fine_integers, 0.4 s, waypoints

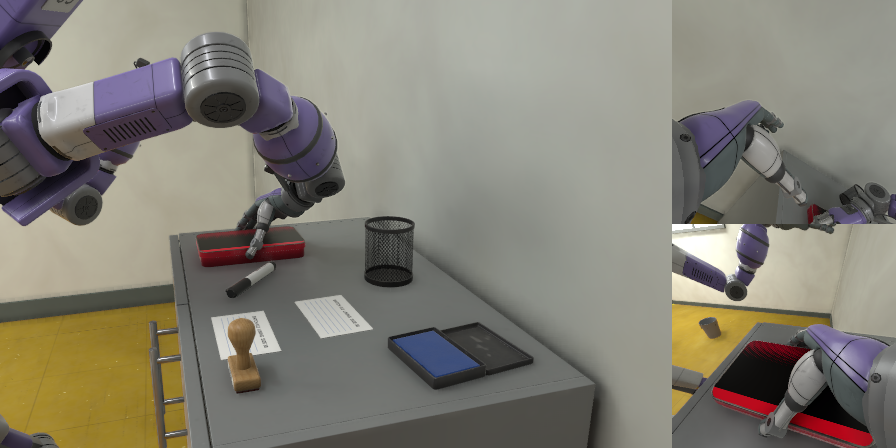R 455 -177 921, -52 24 -82, 41 91 1, 96, tips 16 -19 118, 21 113 119, 4 113 120, -12 117 115. L 574 107 1133, 6 -94 -34, -100 -4 -4, 96, tips 15 12 123, 21 -106 124, 4 -106 125, -13 -107 122. Camera -100 -1081 1262, 63 73 -28, 75 -66 0
45515,-17706,92071,-5268,-24837,-1837,9600,1589,-1876,11833,2104,11343,11878,397,11288,12015,-1238,11746,11478,57444,10696,113347,14858,-14623,10873,9600,1500,1196,12309,2112,-10563,12425,394,-10616,12531,-1257,-10692,12153

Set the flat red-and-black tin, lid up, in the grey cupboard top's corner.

45510,-17735,94009,-5271,-24822,-1792,9600,1581,-980,12125,2097,10601,12151,397,10993,12110,-1243,11547,11573,57449,10685,113346,14855,-14625,10872,9600,1500,1196,12309,2112,-10563,12425,394,-10616,12531,-1257,-10692,12153
